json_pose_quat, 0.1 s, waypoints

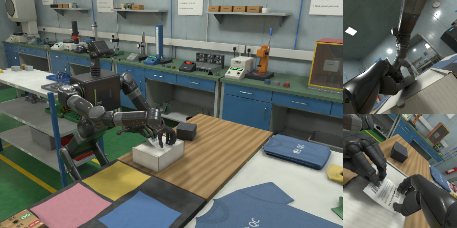R 602 8 927, 0 -1 -100, -5 100 -1, 33, tips 15 23 124, 21 71 125, 4 71 126, -13 72 121, -28 74 110. L 516 0 939, 87 4 -50, -50 -2 -87, 0, tips 15 -42 124, 21 -53 125, 4 -53 125, -12 -48 121, -28 -50 109. Base. Camera 1551 -1046 1659, -61 71 -36, 76 65 1
{"right": {"position": [0.602, 0.008, 0.927], "rotation": [0.001, -0.026, 1.000, -0.003], "gripper": 0.033, "thumb": [0.015, 0.023, 0.124], "index": [0.021, 0.071, 0.125], "middle": [0.004, 0.071, 0.126], "ring": [-0.013, 0.072, 0.121], "little": [-0.028, 0.074, 0.110]}, "left": {"position": [0.516, 0.000, 0.939], "rotation": [0.363, -0.624, 0.599, -0.346], "gripper": 0.000, "thumb": [0.015, -0.042, 0.124], "index": [0.021, -0.053, 0.125], "middle": [0.004, -0.053, 0.125], "ring": [-0.012, -0.048, 0.121], "little": [-0.028, -0.050, 0.109]}, "base": [0.000, 0.000, 0.000]}

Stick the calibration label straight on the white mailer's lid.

{"right": {"position": [0.602, 0.008, 0.924], "rotation": [-0.001, -0.025, 1.000, 0.000], "thumb": [0.015, 0.024, 0.124], "index": [0.021, 0.072, 0.125]}, "left": {"position": [0.515, 0.001, 0.939], "thumb": [0.017, -0.052, 0.121], "index": [0.021, -0.045, 0.122], "middle": [0.004, -0.049, 0.123], "little": [-0.028, -0.051, 0.109]}}
